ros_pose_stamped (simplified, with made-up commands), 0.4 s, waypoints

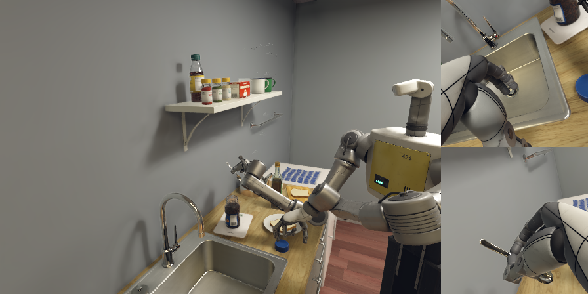R 582 -577 1189, 54 -66 -52, -70 -70 16, 0, tips 19 45 123, 20 59 123, 7 47 73, -11 45 65. L 522 -86 1065, 0 0 -100, -86 52 0, 85, tips 10 0 134, 26 -102 135, 7 -101 135, -11 -43 71. Camera 1035 656 1697, -29 -92 -27, -95 31 -4
right_pose: {position: {x: 0.5820, y: -0.5774, z: 1.1890}, orientation: {x: 0.819, y: -0.297, z: 0.421, w: 0.252}}
right_gripper: {position: 0.0000}
right_thumb: {thumb_x: 0.0186, thumb_y: 0.0447, thumb_z: 0.1227}
right_index: {index_x: 0.0197, index_y: 0.0593, index_z: 0.1231}
right_middle: {middle_x: 0.0072, middle_y: 0.0470, middle_z: 0.0733}
right_ring: {ring_x: -0.0110, ring_y: 0.0451, ring_z: 0.0646}
left_pose: {position: {x: 0.5215, y: -0.0861, z: 1.0648}, orientation: {x: 0.492, y: -0.871, z: 0.001, w: 0.001}}
left_gripper: {position: 0.0851}
left_thumb: {thumb_x: 0.0103, thumb_y: -0.0001, thumb_z: 0.1338}
left_index: {index_x: 0.0259, index_y: -0.1016, index_z: 0.1352}
left_middle: {middle_x: 0.0073, middle_y: -0.1014, middle_z: 0.1350}
left_ring: {ring_x: -0.0107, ring_y: -0.0435, ring_z: 0.0711}

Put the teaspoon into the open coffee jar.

right_pose: {position: {x: 0.6682, y: -0.4578, z: 1.1856}, orientation: {x: 0.826, y: -0.159, z: 0.532, w: 0.102}}
right_thumb: {thumb_x: 0.0177, thumb_y: 0.0497, thumb_z: 0.1203}
right_index: {index_x: 0.0193, index_y: 0.0567, index_z: 0.1216}
right_middle: {middle_x: 0.0072, middle_y: 0.0479, middle_z: 0.0726}
right_ring: {ring_x: -0.0110, ring_y: 0.0451, ring_z: 0.0647}
left_pose: {position: {x: 0.5217, y: -0.0858, z: 1.0645}, orientation: {x: 0.492, y: -0.871, z: 0.001, w: 0.000}}
left_gripper: {position: 0.0850}
left_thumb: {thumb_x: 0.0102, thumb_y: -0.0006, thumb_z: 0.1338}
left_index: {index_x: 0.0258, index_y: -0.1013, index_z: 0.1351}
left_middle: {middle_x: 0.0073, middle_y: -0.1015, middle_z: 0.1350}
left_ring: {ring_x: -0.0107, ring_y: -0.0438, ring_z: 0.0704}
